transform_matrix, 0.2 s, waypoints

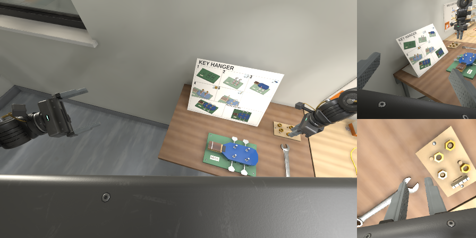R 414 -560 103, 4 6 -100, 77 -64 -1, 27. L 379 295 356, 47 -88 -7, -83 -41 -39, 110. Base. Camera 116 0 744, 50 0 -87, 1 -100 0
right matrix: 0.637 0.770 0.036 0.414 0.767 -0.638 0.059 -0.560 0.068 -0.009 -0.998 0.103; gripper: 0.027
left matrix: -0.316 -0.826 0.468 0.379 -0.240 -0.407 -0.881 0.295 0.918 -0.391 -0.070 0.356; gripper: 0.110
base: 0.000 0.000 0.000

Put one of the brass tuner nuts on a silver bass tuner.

right matrix: 0.685 0.729 0.004 0.430 0.729 -0.685 0.013 -0.608 0.012 -0.006 -1.000 0.098
left matrix: -0.316 -0.826 0.467 0.379 -0.240 -0.407 -0.881 0.296 0.918 -0.391 -0.070 0.356
